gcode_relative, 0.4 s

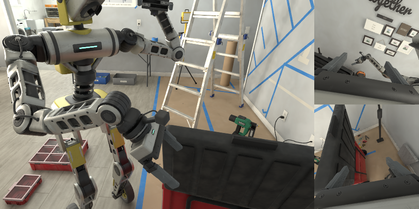R 648 -37 986, 50 48 -72, 62 -78 -9, 110. L 267 221 1349, 75 -66 -7, -65 -75 10, 110. Camera 891 -322 1337, -67 60 -45, 66 75 2

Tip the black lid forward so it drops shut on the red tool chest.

T1 G91 G1 X-11.1 Y18.7 Z-43.2 A0.2 B-0.1 C0.2 S110.0
